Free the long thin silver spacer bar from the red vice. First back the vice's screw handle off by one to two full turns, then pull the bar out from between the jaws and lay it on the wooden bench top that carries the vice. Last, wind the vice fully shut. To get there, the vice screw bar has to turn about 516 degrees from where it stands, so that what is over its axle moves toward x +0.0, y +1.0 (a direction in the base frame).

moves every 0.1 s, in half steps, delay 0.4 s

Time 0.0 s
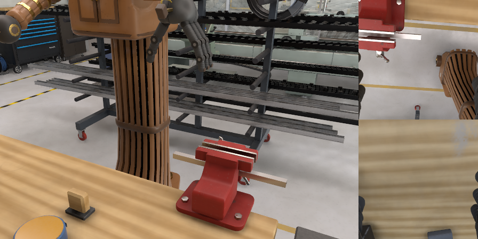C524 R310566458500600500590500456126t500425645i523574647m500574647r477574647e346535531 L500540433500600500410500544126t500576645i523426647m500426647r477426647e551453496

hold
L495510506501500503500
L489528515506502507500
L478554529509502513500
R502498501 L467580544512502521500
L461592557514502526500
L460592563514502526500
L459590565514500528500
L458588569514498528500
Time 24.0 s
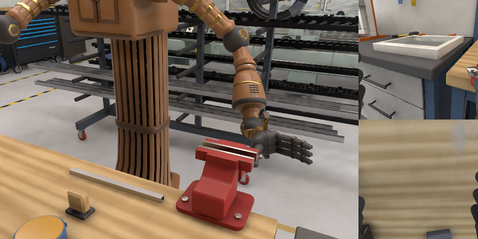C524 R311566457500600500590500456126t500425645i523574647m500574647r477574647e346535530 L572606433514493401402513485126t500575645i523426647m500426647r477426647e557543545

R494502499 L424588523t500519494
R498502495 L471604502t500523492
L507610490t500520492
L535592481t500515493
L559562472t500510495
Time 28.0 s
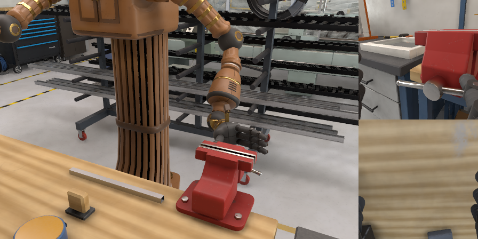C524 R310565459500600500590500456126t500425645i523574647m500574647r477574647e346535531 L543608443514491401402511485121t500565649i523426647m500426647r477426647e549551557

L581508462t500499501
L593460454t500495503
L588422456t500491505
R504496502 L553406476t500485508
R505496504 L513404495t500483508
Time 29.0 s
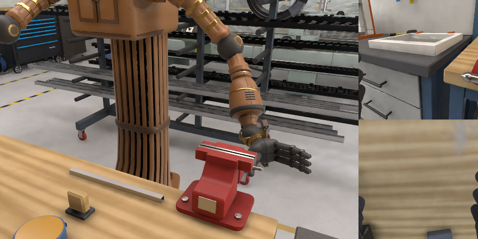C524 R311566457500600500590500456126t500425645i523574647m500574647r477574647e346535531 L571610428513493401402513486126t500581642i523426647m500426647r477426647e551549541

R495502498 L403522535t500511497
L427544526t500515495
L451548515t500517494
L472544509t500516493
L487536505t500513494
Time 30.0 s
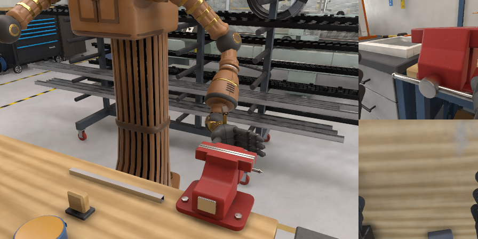C524 R310566458500600500590500456126t500425645i523574647m500574647r477574647e346535531 L542607441514491401402511485126t500575645i523426647m500426647r477426647e549551556

hold
L498510504t500513493
L506502511t500513493
L513492525t500513493
L521486545
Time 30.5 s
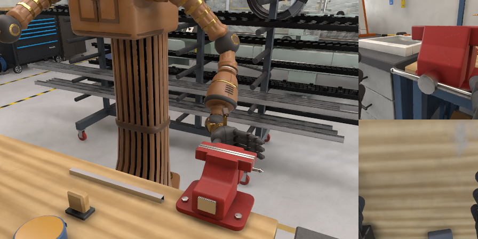C524 R310565459500600500590500456126t500425645i523574647m500574647r477574647e346535531 L542608441514491401401507486126t500573646i523426647m500426647r477426647e548551556

L529482562
L530486569t500497502
L527494565t500492505
L522498549t500491505
L514498533
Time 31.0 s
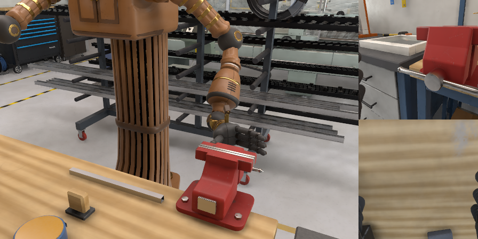C524 R310566458500600500590500456126t500425645i523574647m500574647r477574647e346535531 L545607446514493401402510485126t500583641i523426647m500426647r477426647e552547559

L506498516
hold
hold
hold
hold
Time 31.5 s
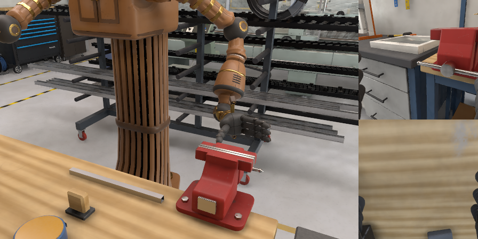C524 R310565458500600500590500456126t500425645i523574647m500574647r477574647e346535531 L551605461513492401402512486126t500578644i523426647m500426647r477426647e557539565

hold
hold
hold
hold
hold
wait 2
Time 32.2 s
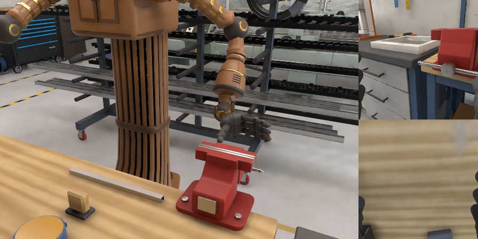C524 R310566458500600500590500456126t500425645i523574647m500574647r477574647e346535531 L551605462513492401402512486126t500576645i523426647m500426647r477426647e557539565

hold
hold
hold
hold
hold
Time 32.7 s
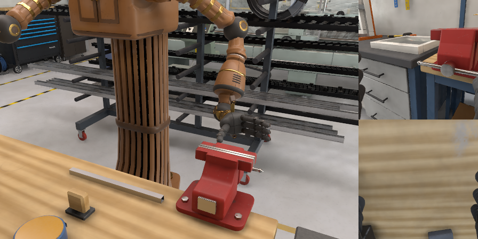C524 R310565459500600500590500456126t500425645i523574647m500574647r477574647e346535531 L551605462513492401402512486126t500576645i523426647m500426647r477426647e557539565

hold
R500500500
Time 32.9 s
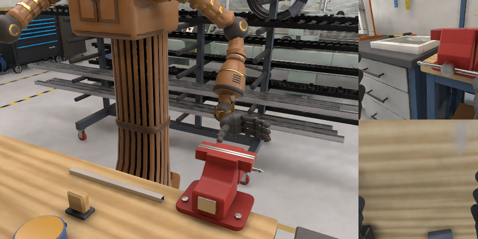C524 R310566458500600500590500456126t500425645i523574647m500574647r477574647e346535531 L551605461513492401402512486126t500576645i523426647m500426647r477426647e557539565

R500500500 L500500500
hold
hold
hold
hold
hold
hold
hold
hold
hold
hold
hold
hold
hold
hold
hold
hold
hold
hold
hold
hold
hold
R500500500 L500498500
R498502499 L497500497
R498500499
hold
hold
L503498503
hold
hold
hold
R500500500
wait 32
R500500500 L500500500
R500500500
hold
hold
hold
hold
hold
hold
hold
hold
hold
hold
hold
hold
hold
hold
hold
hold
hold
R501498503 L501498503
hold
R500498500 L500500500
R496500498 L497500497
hold
hold
hold
L501500503
L501500503
hold
hold
hold
hold
hold
hold
hold
hold
hold
hold
hold
hold
hold
hold
hold
hold
hold
hold
hold
R501500503
R501500498
hold
hold
hold
hold
hold
hold
hold
hold
hold
hold
hold
hold
R499500502
done
